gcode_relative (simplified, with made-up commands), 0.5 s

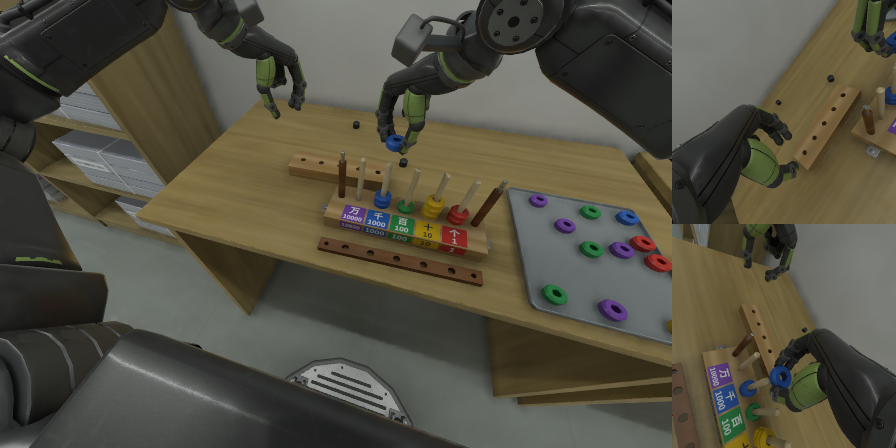R 474 32 995, 2 2 -100, 73 68 2, 28, tips 14 24 124, 23 65 125, 6 68 125, -10 43 56, -22 42 51. L 516 253 1001, 2 -2 -100, -91 42 -3, 32, tips 15 -23 124, 24 -70 125, 6 -71 126, -10 -40 66, -21 -40 59. Base. Camera 95 23 1224, 60 18 -78, 29 -96 0

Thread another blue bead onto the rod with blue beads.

T1 G91 G1 X-0.3 Y2.9 Z-41.0 A-0.2 B-0.8 C0.0 S12.8
